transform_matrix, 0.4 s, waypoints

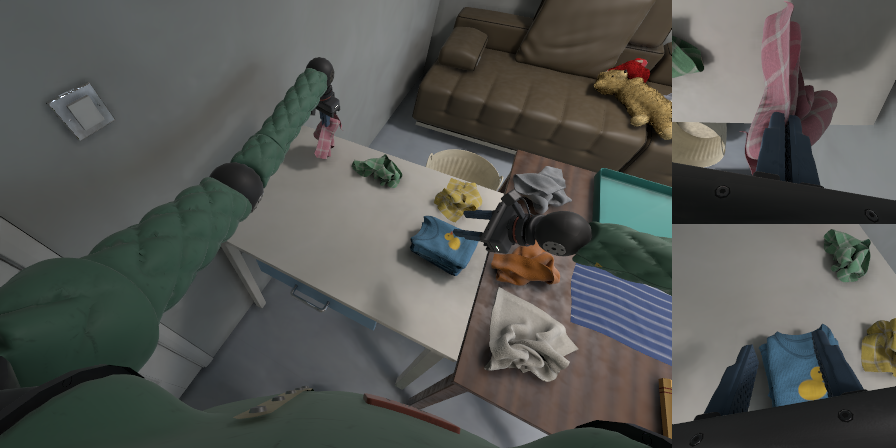R 610 -275 984, 51 61 -61, 85 -48 23, 50. L 1081 136 926, 21 -3 -98, 53 84 9, 2. Base. Head 6 53. Camera 138 2 1587, 59 6 -81, 10 -100 0
right matrix: 0.155 0.848 0.506 0.610 0.631 -0.479 0.610 -0.275 0.760 0.225 -0.610 0.984; gripper: 0.050
left matrix: -0.819 0.534 0.210 1.081 0.540 0.841 -0.031 0.136 -0.193 0.088 -0.977 0.926; gripper: 0.002
base: 0.000 0.000 0.000
head: 0.099 0.929

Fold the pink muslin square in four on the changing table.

right matrix: 0.155 0.848 0.506 0.609 0.632 -0.479 0.609 -0.275 0.759 0.226 -0.611 0.984
left matrix: -0.819 0.534 0.210 1.081 0.540 0.841 -0.031 0.136 -0.193 0.088 -0.977 0.940; gripper: 0.000
